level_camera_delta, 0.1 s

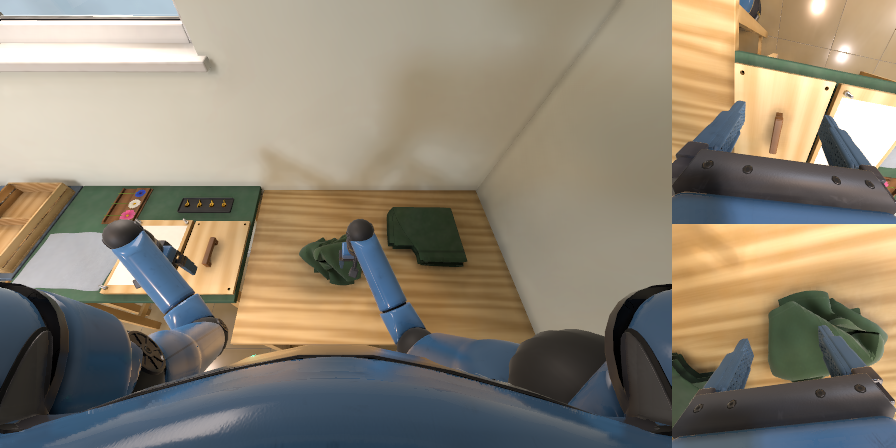R 68 796 339, 0 100 0, -100 0 0, 84. L -510 715 283, 0 100 0, -100 0 0, 94. Base. Head 0 57. Camera 1757, 0 84 54, 100 0 0

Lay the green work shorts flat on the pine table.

R508513491500500500500 L500500500
